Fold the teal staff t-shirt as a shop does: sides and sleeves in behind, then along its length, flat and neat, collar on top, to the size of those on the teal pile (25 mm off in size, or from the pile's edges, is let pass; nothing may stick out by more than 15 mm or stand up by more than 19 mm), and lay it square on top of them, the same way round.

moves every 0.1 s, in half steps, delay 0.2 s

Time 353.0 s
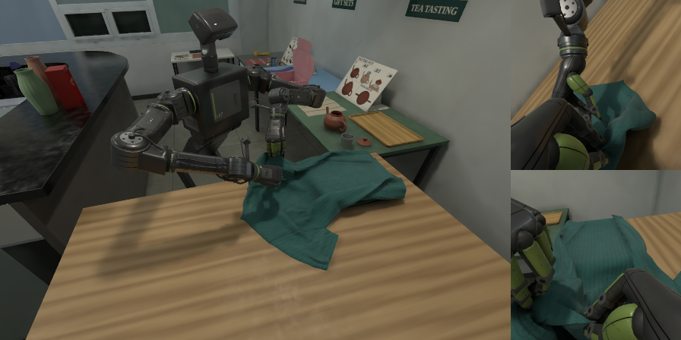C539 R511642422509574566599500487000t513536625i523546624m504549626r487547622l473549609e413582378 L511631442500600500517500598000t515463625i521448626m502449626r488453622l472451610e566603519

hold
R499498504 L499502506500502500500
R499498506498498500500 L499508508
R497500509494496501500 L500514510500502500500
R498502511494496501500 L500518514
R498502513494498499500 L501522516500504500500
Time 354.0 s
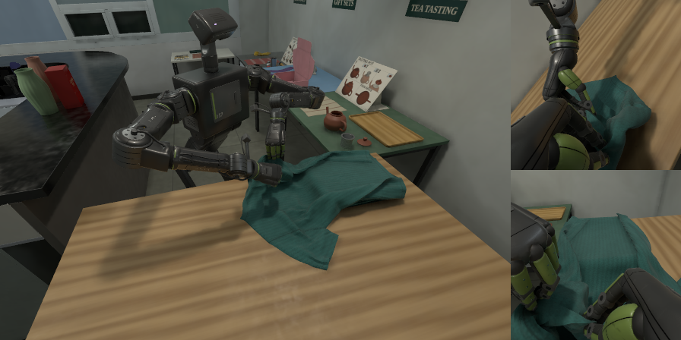C539 R510643424506578562600500490000t513536625i523547624m504549626r487547622l473549609e415579378 L511638446500600500521500598000t515463625i521448626m502449626r488453622l472451610e566607524

hold
R500498502
hold
L501498504
Lt504464483i498520491m503509496r500499500l500499500
Lt502481492i500506497m501498499r499489501l498492501
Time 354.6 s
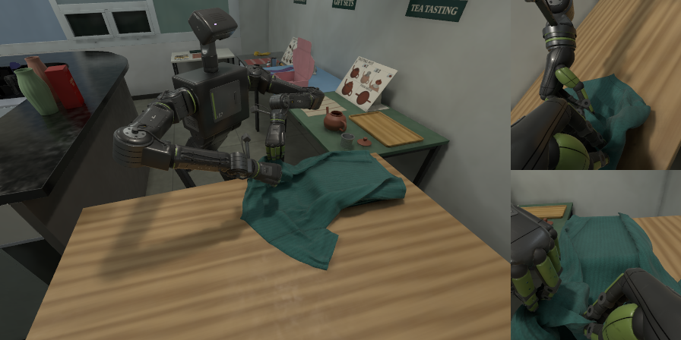C539 R510644425506579561600500491000t513536625i523547624m504549626r487547622l473549609e415578378 L511638446500600500521500598000t515463625i521448626m502449626r488453622l472451610e566607525

Lt500507498i500485500m501487500r499478501l498480501
Lt499520499i499479500m500477499r499475501l500474500
Lt500525500i499477499m501478499r501485499
Lt500516500i500486499m501487499r501492498
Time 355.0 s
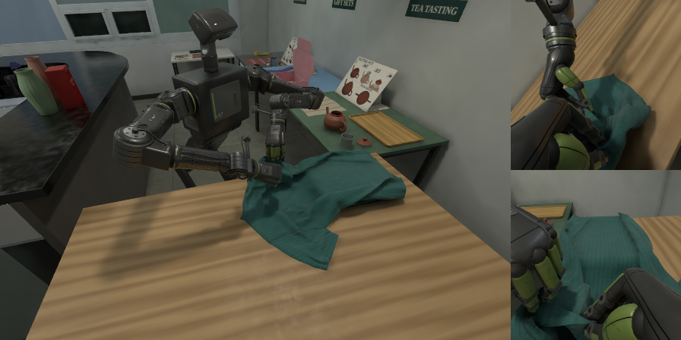C539 R510644425506579561600500491000t513536625i523547624m504549626r487547622l473549609e415578378 L511638446500600500521500598008t515464624i521441626m503440626r487437623l470437611e566607525

Lt500505500i500495499r501495499l501495499
hold
hold
hold
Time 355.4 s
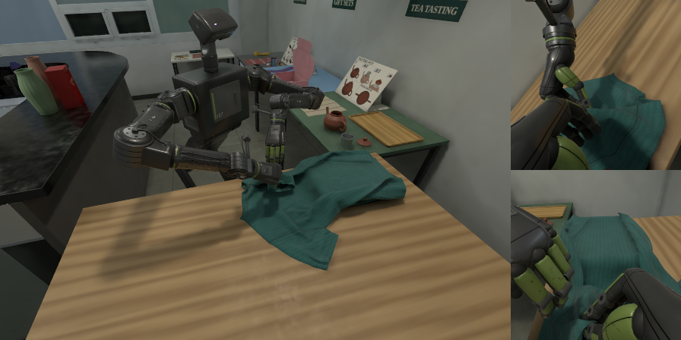C539 R510644425506579561600500491000t513536625i523547624m504549626r487547622l473549609e415578378 L511638446500600500521500598046t515484624i521423625m504423625r488424622l472422610e567607525

hold
hold
hold
hold
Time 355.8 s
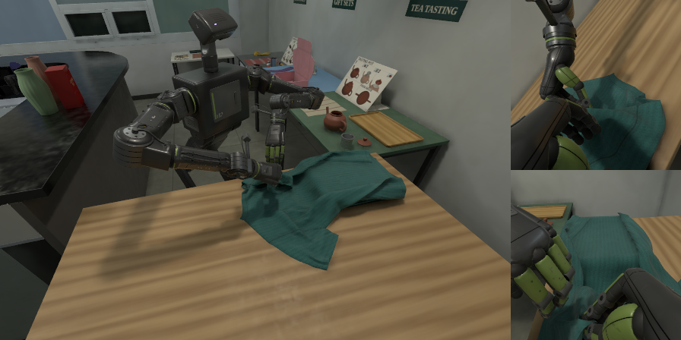C539 R510644425506579561600500491000t513536625i523546624m504549626r487547622l473549609e415579378 L511638446500600500521500598046t515484624i521423625m504423625r488423622l472421609e567607525

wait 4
R500498500498500500500 L498494502
R499498494494498499500 L501484504500502500500
R500498490489496498500 L503474506498504500500
R501498486486496499500 L507472507
R501500486484496499500 L513472506
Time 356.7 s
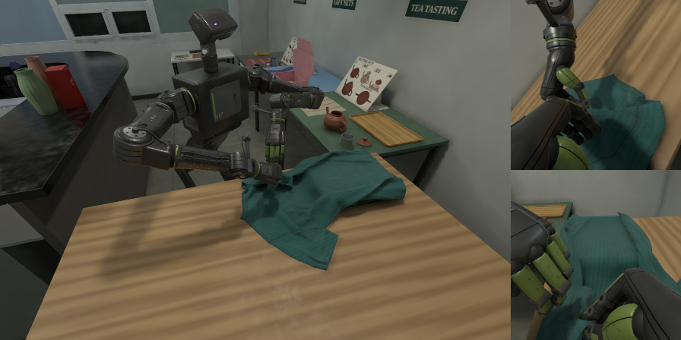C539 R510644423506580559600499492000t513536625i523547624m504549626r487547622l473549609e416578378 L511636446500600500522500598046t515484624i521423625m504423625r488423622l472421609e567606525

R501502486481496497500 L523474506
R503502483481496495500 L533474504
R503504483481496493500 L541476503502498500500
R503508481479494494500 L547480502500496500500
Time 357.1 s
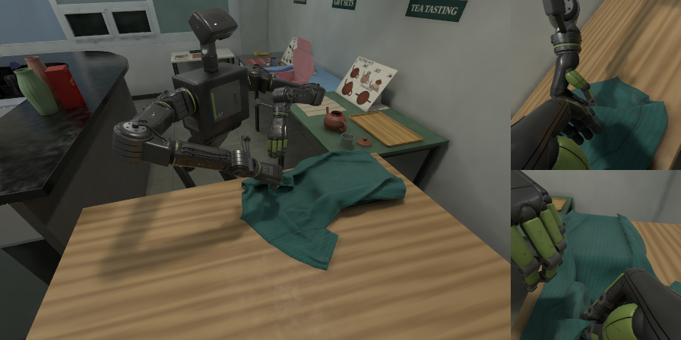C539 R511645419506587548600496495000t513536625i523547624m504549626r487547622l473549609e417574378 L515631447500600500523500597046t515484624i521423625m504423625r488423622l472421609e568602528

R503510481479494494500e500500500 L551482501500496500500
R501512484479494494500e498514498 L551486499500496500500
R501514486480494491500e493516497 L546490496500494500500
R501514486480494491500e493518497 L541494491500494498500
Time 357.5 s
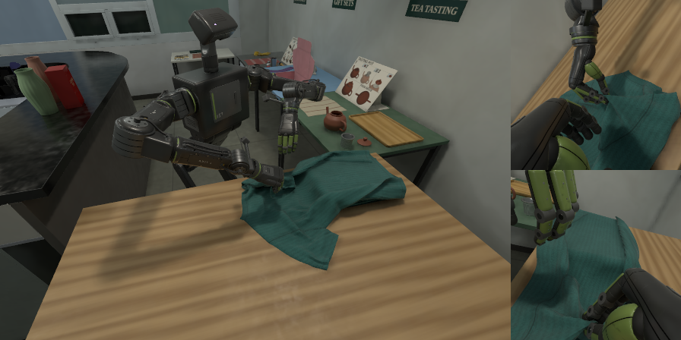C539 R512647414509593535600491500000t513536625i523547624m504549626r487547622l473549609e417573379 L526627447500600500520500598046t515484624i521423625m504423625r488423622l472421609e569600534

R502514487480494491500e493520497 L534500488500494498500
R502514489482494491500e500514498 L530502485500492500500
R501514492482494491500 L527506483500492500500
R501512492484494493500 L525508481500492500500
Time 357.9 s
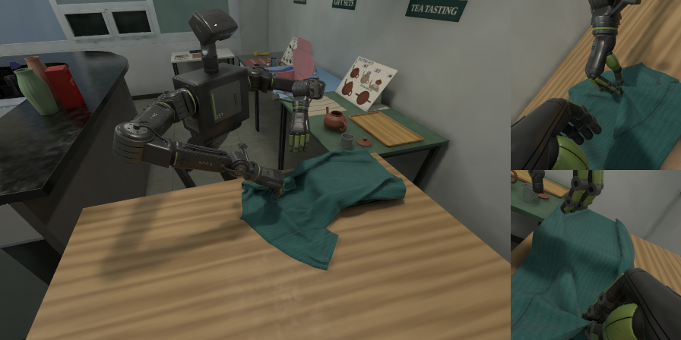C539 R513651410514597521599485507000t513536625i523547624m504549626r487547622l473549609e416577378 L535626444500600500515500599046t515484624i521423625m504423625r488423622l472421609e569600534

R499510494486496492500 L521508482500492500500
R499508494489498494500 L514504487
R498504498495498497500 L505502495
hold
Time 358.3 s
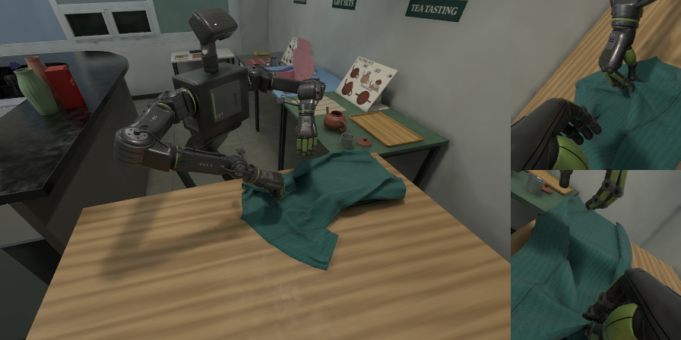C539 R513654408519598511597480512000t513536625i523547624m504549626r487547622l473549609e415581378 L541628440500600500510500600046t515484624i521423625m504423625r488423622l472421609e569600533

hold
hold
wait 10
R497486509502500502500 L502496502
R497474515504500501500 L507494503
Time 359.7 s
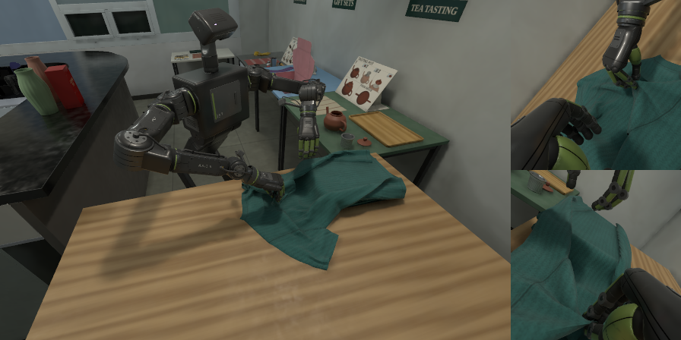C539 R513654408520598510597479513000t513536625i523547624m504549626r487547622l473549609e415581378 L541629440500600500510500600046t515484624i521423625m504423625r488423622l472421609e569601533

R497466519504500501500 L507494505
R496464521507500503500 L507494505
R496464525509500504500 L509494504
R495464527509498504500 L511494506
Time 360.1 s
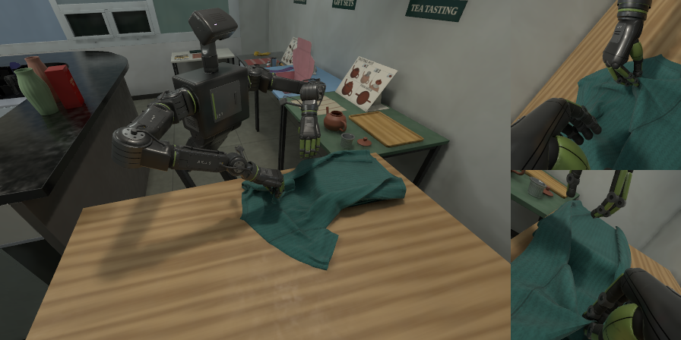C539 R513649411519597513597480513000t513536625i523547624m504549626r487547622l473549609e414577378 L542628440500600500510500600046t515484624i521423625m504423625r488423622l472421609e569600533

R495464531509498503500 L512492508500502500500
R496464533509500503500 L512492508
R493468538511500504500 L513492506500502500500
R491472540511500506500e509482504 L513492506
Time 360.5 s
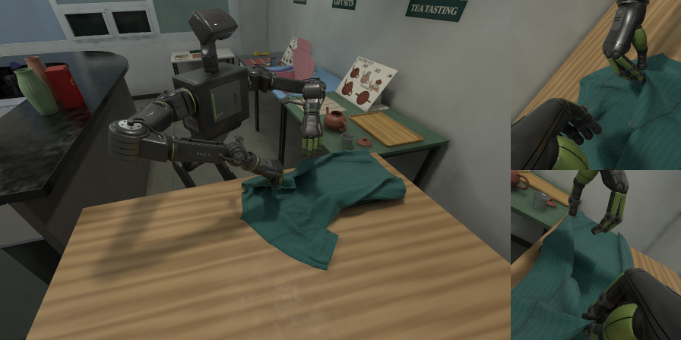C539 R512641417516597520598482512000t513536625i523547624m504549626r487547622l473549609e414573379 L545627441500600500510500599046t515484624i521423625m504423625r488423622l472421609e569600535

R492474544513500506500e511482504 L512492508
R492474548513500506500 L512492510500502500500
R491476554514500508500 L514492510
R490480557514500508500 L514494508500502500500
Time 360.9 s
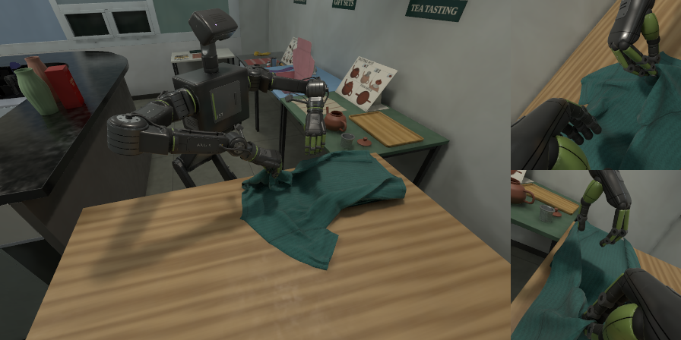C539 R510635426512595529598485510000t513536625i523547624m504549626r487547622l473549609e415569379 L548625442500600500511500599046t515484624i521423625m504423625r488423622l472421609e570599537

R488482557515502505500 L514492508
R488488557515502505500 L514492510500502498500
R490496559515500505500 L514492510
R490504559513500506500 L514492510500502500500
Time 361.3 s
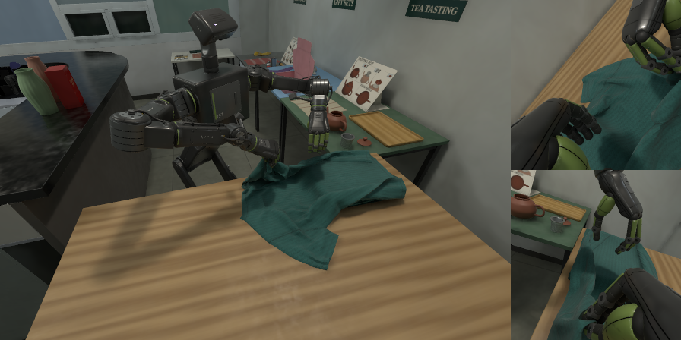C539 R508631438507592538599489508000t513536625i523547624m504549626r487547622l473549609e418568380 L552624444500600500513500599046t515484624i521423625m504423625r488423622l472421609e570598539

R490510557513502506500 L514492510
R490516557513502506500 L512494512500502500500
R489522555513502504500 L510494512500504500500
R491524552513500504500 L510494510
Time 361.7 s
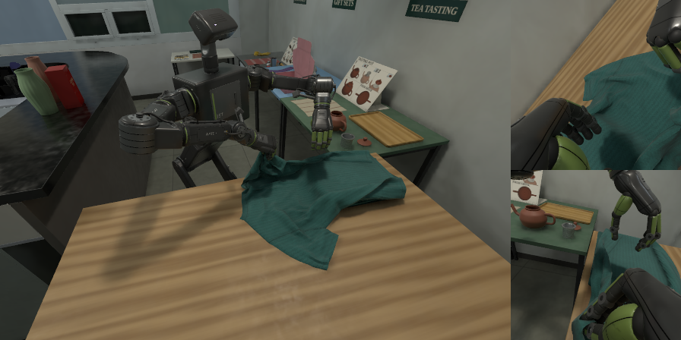C539 R506633451503588548600493506000t513536625i523546624m504549626r487547622l473549609e424573379 L555623446500600500514500599046t515484624i521423625m504423625r488423622l472421609e570598541

R490524548513500504500 L510492510500502500500
R492526544511500502500 L508492511500502500500
R493528538509498503500 L508492511500504500500
R492530536509498503500 L508494511500504500500
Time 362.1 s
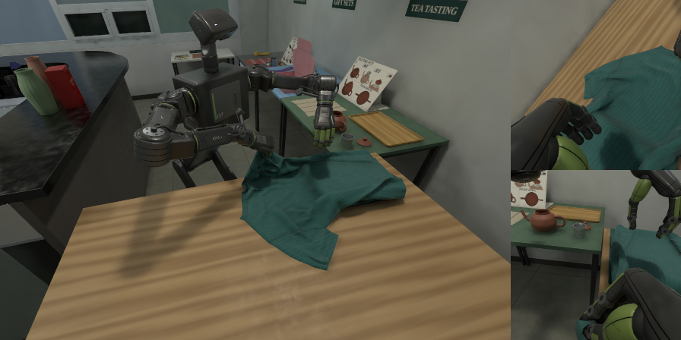C539 R504638463501583556600496505000t513536625i523546624m504549626r487547622l473549609e430584379 L558622448500600500516500599046t515484624i521423625m504423625r488423622l472421609e570597543

R493532532509498503500 L506496511
R495534529507498503500e519536507 L504496509500502500500
R494534525505498503500 L504496509500504500500
R494534521505498503500 L504498509
